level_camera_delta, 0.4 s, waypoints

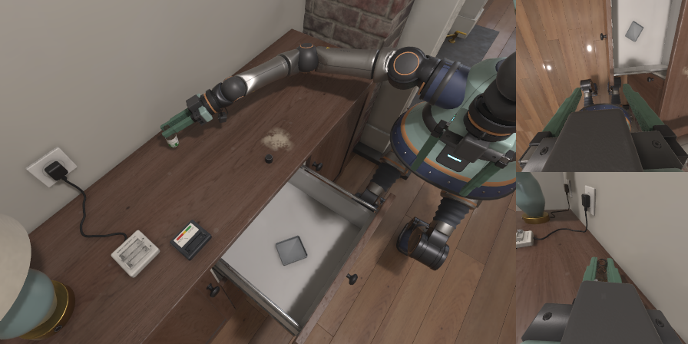R -291 622 569, -88 34 -33, -36 0 93, 18. L 323 467 294, 0 100 0, -78 0 63, 80. Camera 932, -3 83 56, 100 4 0

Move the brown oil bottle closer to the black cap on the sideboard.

R536508509500500500483 L500500500500500500500
